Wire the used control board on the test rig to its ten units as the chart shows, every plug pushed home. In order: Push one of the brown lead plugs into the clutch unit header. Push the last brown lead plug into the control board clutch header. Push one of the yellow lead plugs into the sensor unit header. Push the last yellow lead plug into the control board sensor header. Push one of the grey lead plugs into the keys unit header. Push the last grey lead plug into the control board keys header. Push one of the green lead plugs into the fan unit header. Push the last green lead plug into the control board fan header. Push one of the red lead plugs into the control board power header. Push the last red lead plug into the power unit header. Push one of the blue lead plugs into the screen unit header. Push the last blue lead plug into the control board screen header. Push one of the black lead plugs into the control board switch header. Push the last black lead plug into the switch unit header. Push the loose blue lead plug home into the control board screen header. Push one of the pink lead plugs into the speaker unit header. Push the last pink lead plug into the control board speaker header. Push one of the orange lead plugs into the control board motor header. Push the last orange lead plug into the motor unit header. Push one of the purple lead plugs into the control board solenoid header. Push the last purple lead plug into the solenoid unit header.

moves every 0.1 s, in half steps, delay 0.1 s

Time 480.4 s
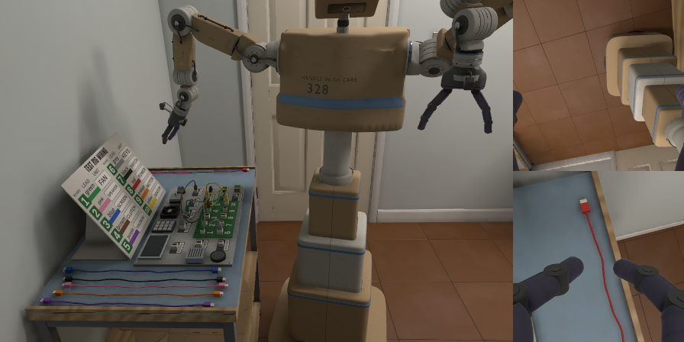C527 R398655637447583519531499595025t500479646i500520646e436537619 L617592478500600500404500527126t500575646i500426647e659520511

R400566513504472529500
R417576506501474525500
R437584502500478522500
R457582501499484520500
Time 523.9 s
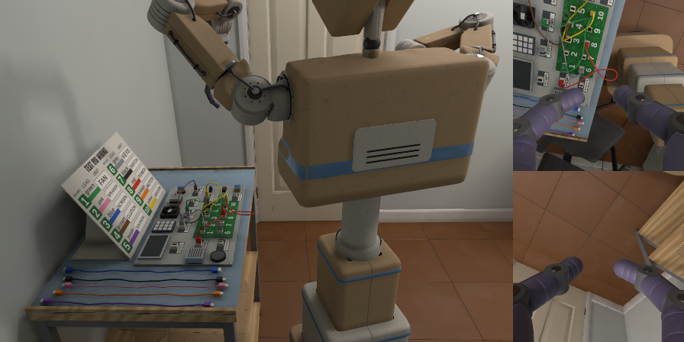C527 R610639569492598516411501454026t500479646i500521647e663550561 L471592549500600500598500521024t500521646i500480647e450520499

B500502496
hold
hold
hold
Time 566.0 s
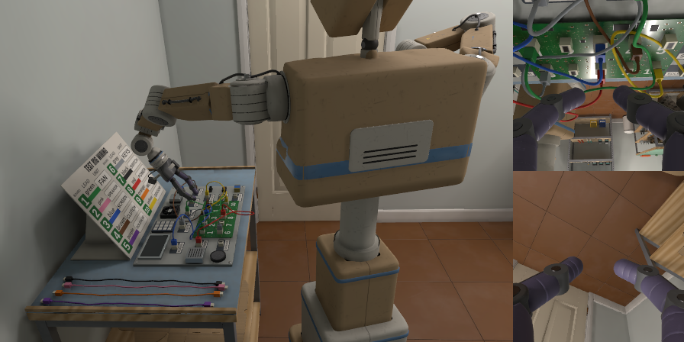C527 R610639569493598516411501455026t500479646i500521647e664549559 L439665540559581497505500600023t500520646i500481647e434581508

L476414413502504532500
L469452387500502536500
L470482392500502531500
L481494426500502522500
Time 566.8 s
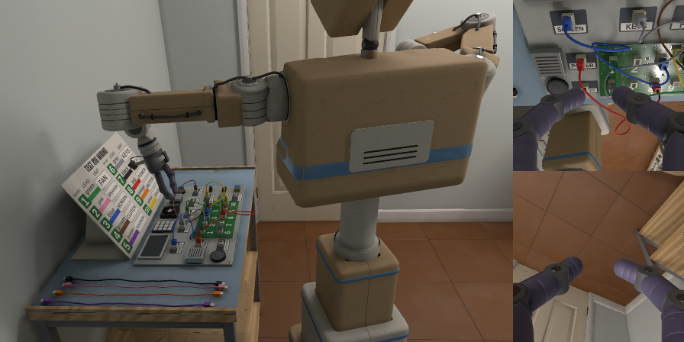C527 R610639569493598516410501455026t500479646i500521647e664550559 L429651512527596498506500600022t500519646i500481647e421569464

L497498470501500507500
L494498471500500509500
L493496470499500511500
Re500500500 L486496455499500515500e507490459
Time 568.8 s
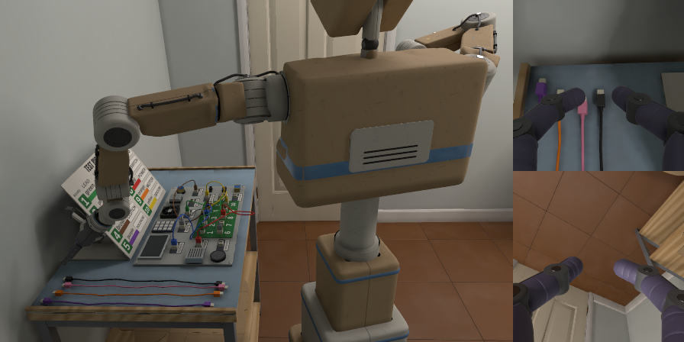C527 R610638569493598516411501455026t500479646i500521647e664550559 L360675471427568503505501600022t500519646i500481647e424571448

L488552505e500560555
L496540500501500503500
L499518502
hold
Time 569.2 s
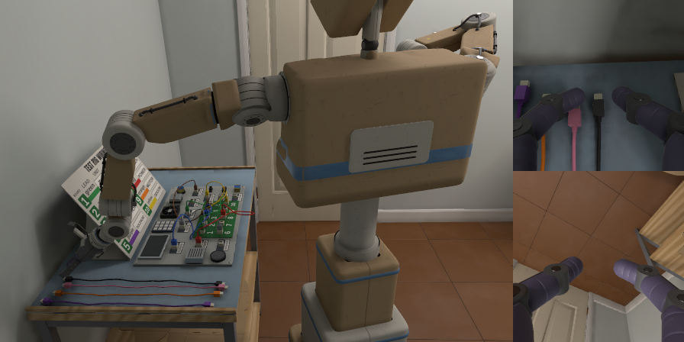C527 R610638568493598516410501455026t500479646i500521647e664550559 L357685472423564504505500600022t500519646i500481647e422582461

hold
hold
hold
L502498501
hold
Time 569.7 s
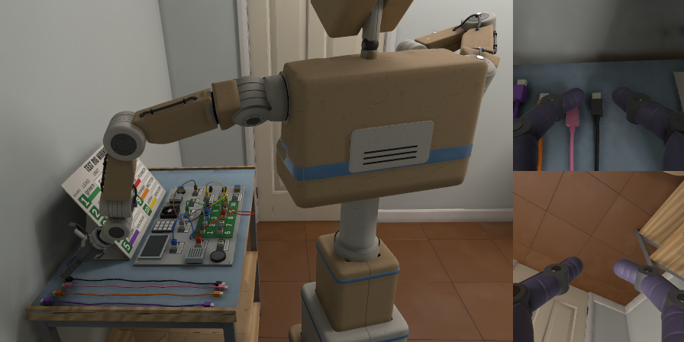C527 R610638568493598516410501455026t500479646i500521647e664550559 L357685472423564504505500600022t500519646i500481647e422583462

hold
hold
L503498499t500498499i500503499
L503502499t500492497i500513495
L503506499t500497499i500505498
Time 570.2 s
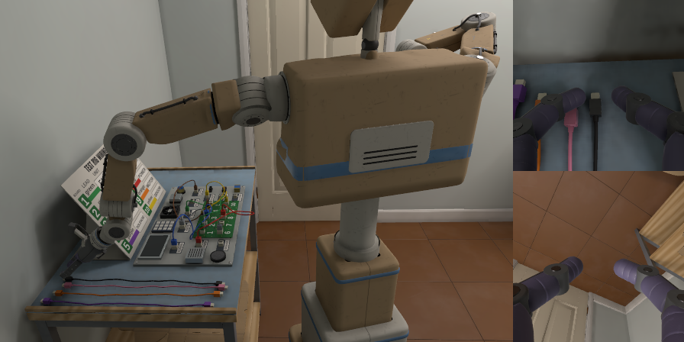C527 R610638568493598516411501455026t500479646i500521647e664550559 L357686472423564504506500600020t500518645i500482646e422583462

L503508499t500490497i500515495
L503508499t500503502i500494503
L503508499498500499500
L503508499
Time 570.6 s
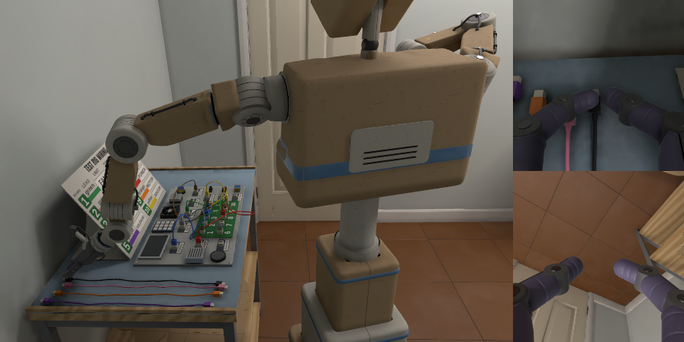C527 R610638568493598516410501455026t500479646i500521647e664550559 L357688472423564504506500600006t500513644i500490644e423586464

L501508498
L503508499
L503508499
L502508496
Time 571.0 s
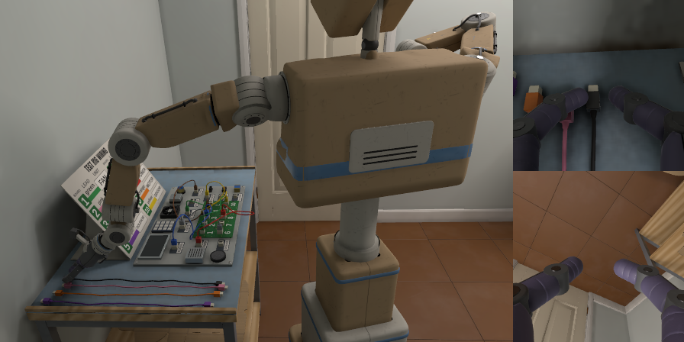C527 R610638568493598516410501455026t500479646i500521647e664550559 L357691473424565504506501600017t500517646i500483647e423588465

L504510497
L503496499
hold
Li500497501
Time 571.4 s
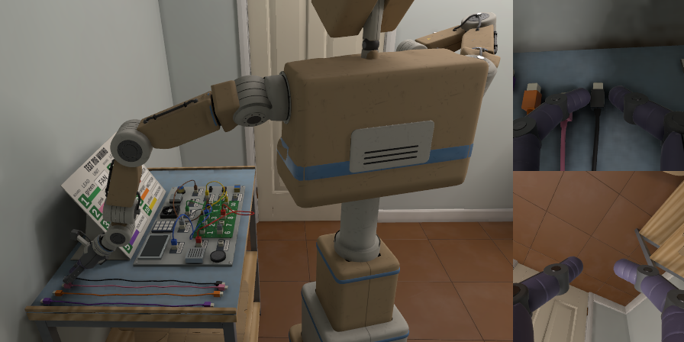C527 R610639569493598516410501455026t500479646i500521647e664550559 L357691472424564504505501600016t500517646i500484646e424590466

L503496499
hold
hold
L505498509
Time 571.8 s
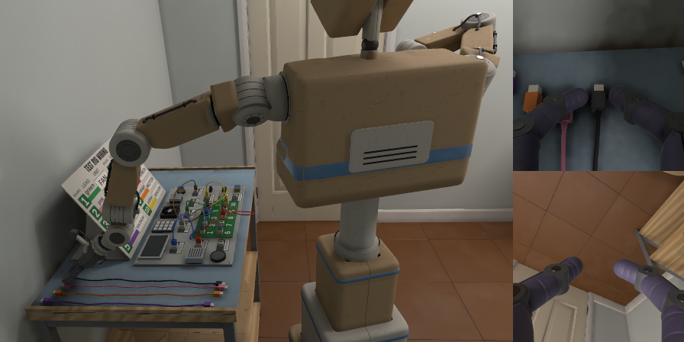C527 R610638568493598516411501455026t500479646i500521647e664550559 L357691472424564504506501600017t500517646i500483647e424589466

L506498521
L505498527
L504496524
L503494512
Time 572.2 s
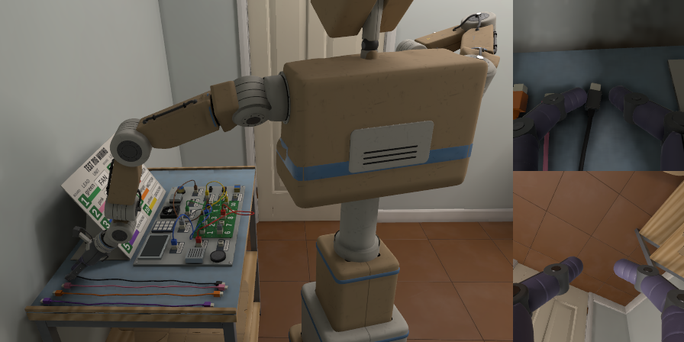C527 R610638569493598516410501455026t500479646i500521647e664550559 L357692477424565504506501600018t500517646i500483647e424589467

L502492501
hold
hold
hold
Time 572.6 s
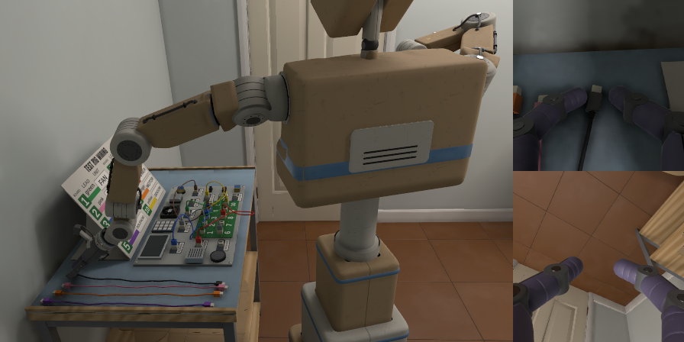C527 R610638568493598516410501455026t500479646i500521647e664550559 L357691478424564504506501600018t500517646i500483647e424589467

hold
hold
hold
L503480488
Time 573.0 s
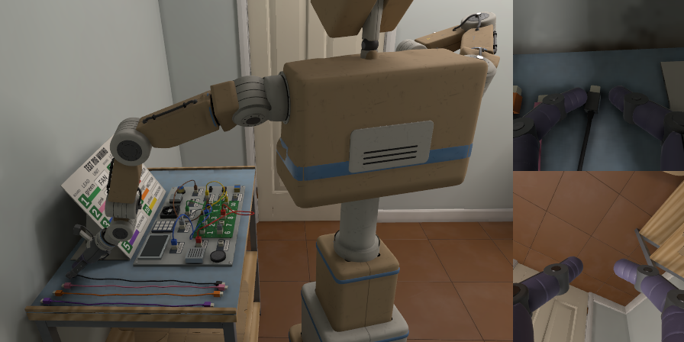C527 R610638569493598516410501455026t500479646i500521647e664550559 L357691478424564504506501600018t500517646i500483647e424589467

L504466478
L505468467
L505480467
L504488478
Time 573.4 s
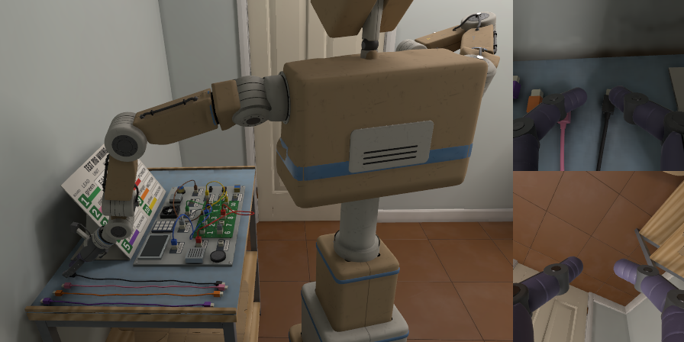C527 R610638568493598516411501455026t500479646i500521647e664550559 L358687473424565504505501600018t500517646i500483647e423584463

hold
hold
hold
L503496512502512501500
L503498526502524501500
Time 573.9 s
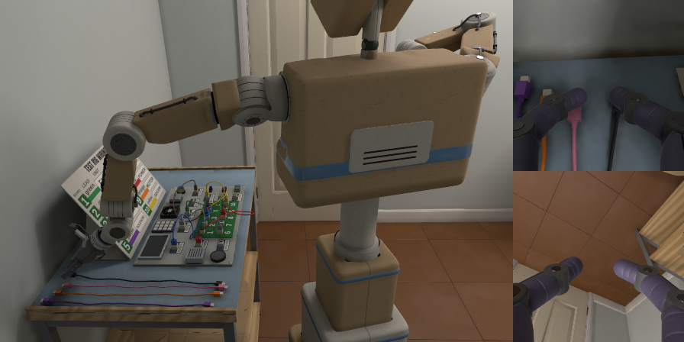C527 R610638569493598516410501455026t500479646i500521647e664550559 L358686471424564504506501600018t500517646i500483647e422583462

L505512522502528501500
L504524511502522501500e509536500
L503526504502514501500e510538503
L503520499
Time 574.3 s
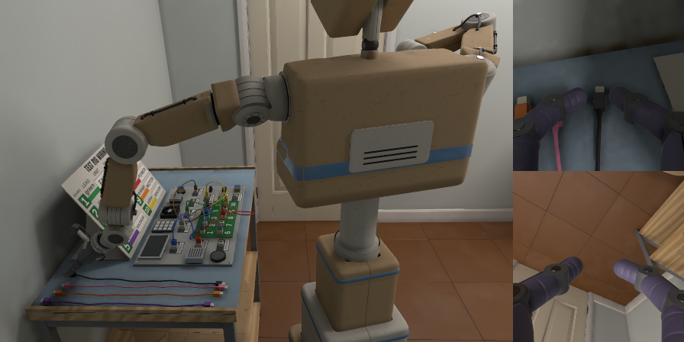C527 R610638568493598516411501455026t500479646i500521647e664550559 L358689476425564517522500598018t500517646i500483647e423587462

L504514502
L504510497500500500500
hold
hold
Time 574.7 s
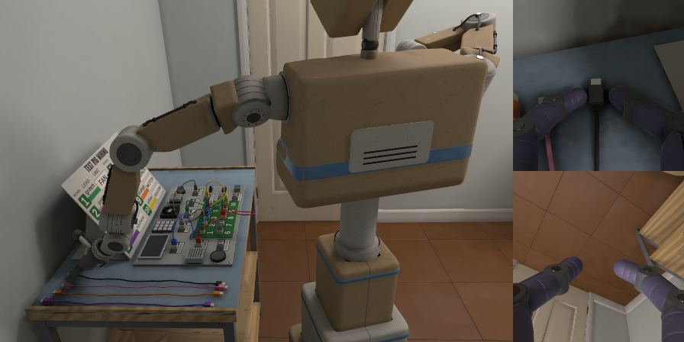C527 R610638569493598516411501455026t500479646i500521647e664550559 L358693476426564519524499597018t500517646i500483647e425592463

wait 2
Li500501500
Lt500507500i500493500
Lt500509500i500492500
Lt500509500i500491500
Lt500506500i500493500
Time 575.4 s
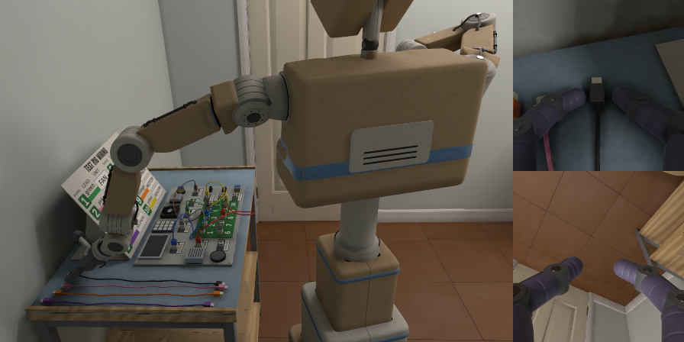C527 R610638568493598516410501455026t500479646i500521647e664550559 L358693476426564519524499597026t500522646i500480646e425592463

L501486498
L501468498t500496499i500506499
L501456498t500486496i500519494
L502456496t500477492i500532487
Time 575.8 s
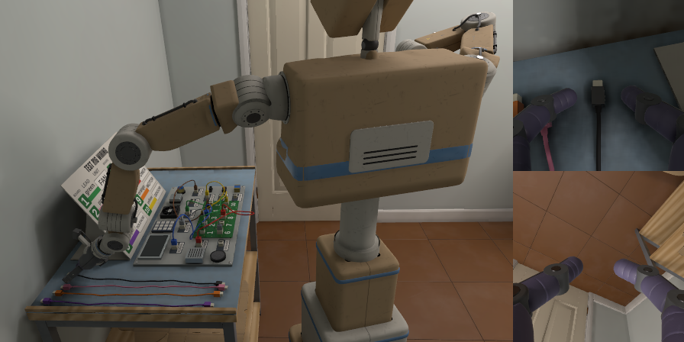C527 R610638569493598516410501455026t500479646i500521647e664550559 L358690476426564519524500597036t500527646i500475646e424589462

L502466496t500498500i500503500
Lt500509504i500486505
hold
hold
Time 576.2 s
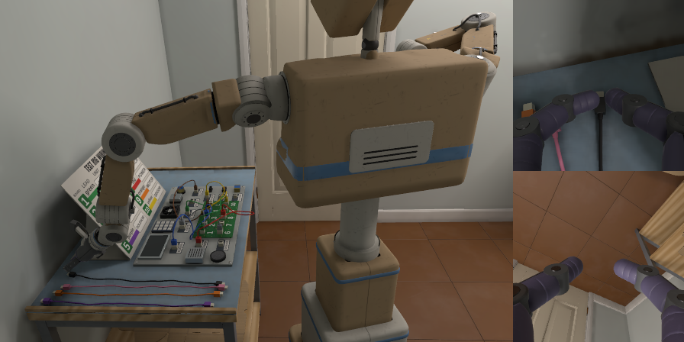C527 R610638568493598516410501455026t500479646i500521647e664550559 L358684475426564519524500597012t500517644i500489643e423583459

hold
L503506499t500495500i500504501
L503516499i500504501
L504522502500502500500t500495500i500505500
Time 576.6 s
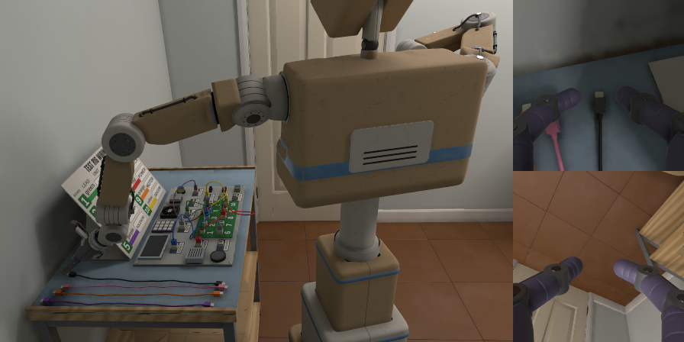C527 R610638568493598516410501455026t500479646i500521647e664550559 L358685476426564519524499597028t500522646i500478646e423583459

L504520502t500496499i500506498
L503518499t500489496i500516494
L504518497t500501500i500501500
L503514499t500503501
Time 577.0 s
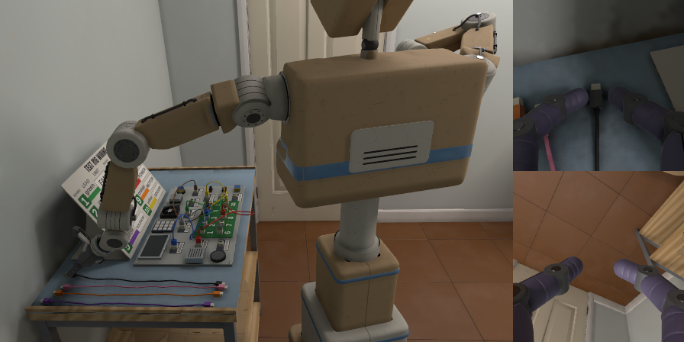C527 R610638569493598516410501455026t500479646i500521647e664550559 L358690476426564520525499597012t500515645i500486645e424589462

L503508499i500492503
L503506499i500494502
Li500498501
hold
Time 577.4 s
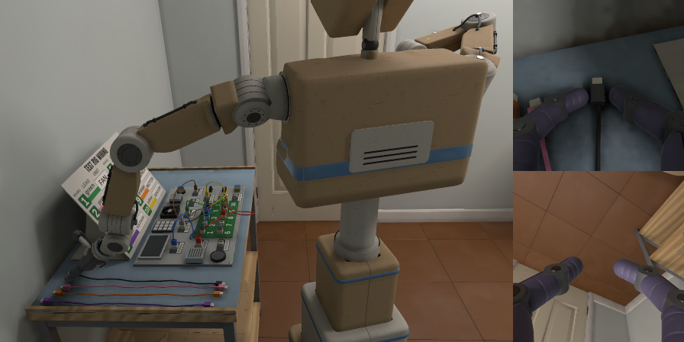C527 R610638568493598516410501455026t500479646i500521647e664550559 L358693476426564520525499597018t500517646i500483646e425592463

hold
L501478498
L501460498
L502452496
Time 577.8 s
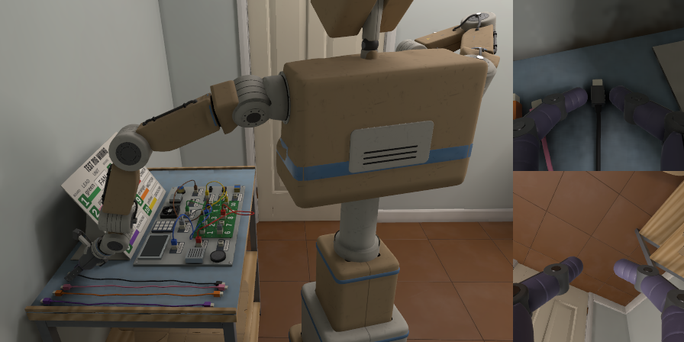C527 R610638568493598516410501455026t500479646i500521647e664550559 L358691476426564519525500597018t500517646i500483647e424591462

L502458496500500500500
L501472498
hold
hold
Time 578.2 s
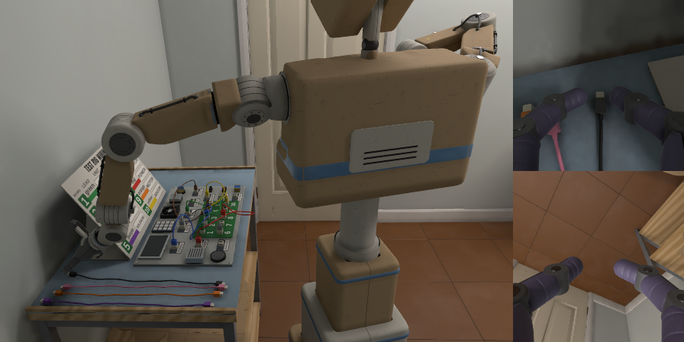C527 R610638568493598516410501455026t500479646i500521647e664550559 L358684476426564519525500597018t500517646i500483647e423583459

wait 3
L504496497
L502496496
L502496496
hold
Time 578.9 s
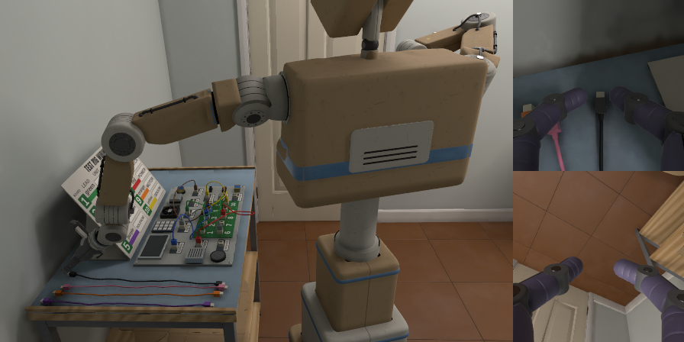C527 R610638568493598516410501455026t500479646i500521647e664550559 L358684476426564519525500597018t500517646i500483647e423583459

hold
L503506499
L504516500
L504522500
L504520502
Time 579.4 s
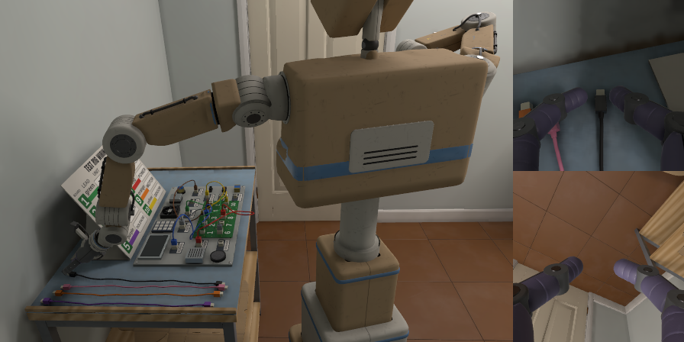C527 R610638568493598516410501455026t500479646i500521647e664550559 L358686476426564519525500597018t500517646i500483647e423585460

L504520500
L503518499
L501514498
L503510499
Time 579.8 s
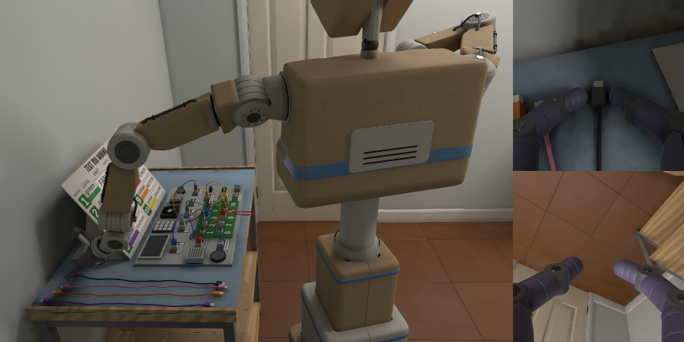C527 R610638568493598516411501455026t500479646i500521647e664550559 L358691476426564519525500597018t500517646i500483647e424590462

L503504499
hold
hold
Lt500495500i500506500
hold
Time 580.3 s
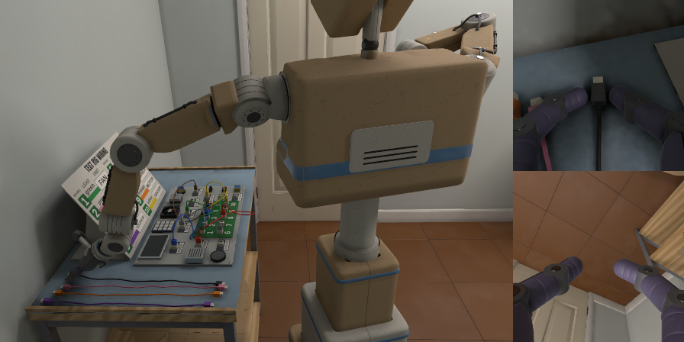C527 R610638568493598516410501455026t500479646i500521647e664550559 L358693476426564519525500597018t500517646i500483647e425592463

hold
Lt500495500i500507499
Lt500499500i500503499
Lt500488494i500520490
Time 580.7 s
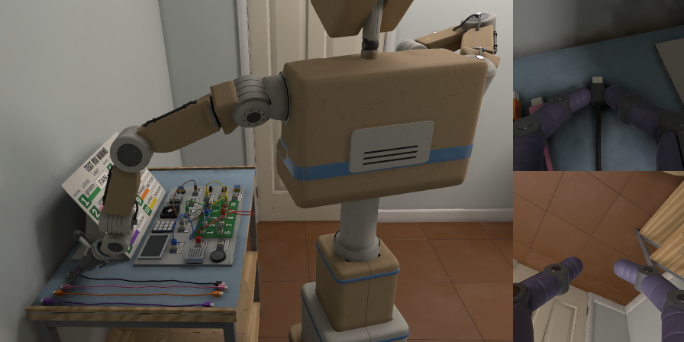C527 R610638568493598516410501455026t500479646i500521647e664550559 L358693476426564519525500597009t500512646i500487648e425592463

Lt500477487i500536478
Lt500476486i500536477
Lt500483491i500528485
Lt500488494i500522489
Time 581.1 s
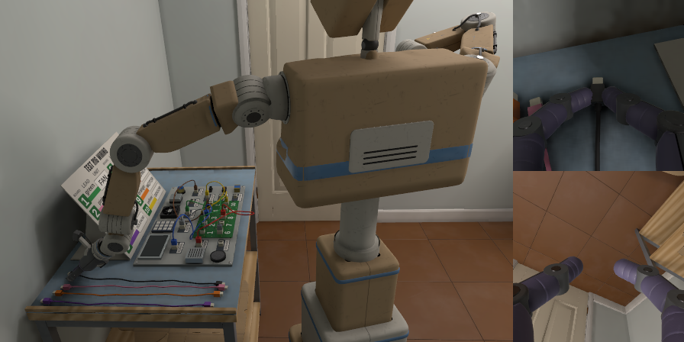C527 R610638568493598516411501455026t500479646i500521647e664550559 L358693476426564519525500597005t500511645i500489646e425592463

L504492497
L506478496498500499500t500487494
L511460492497498496500
L525444485496492489500
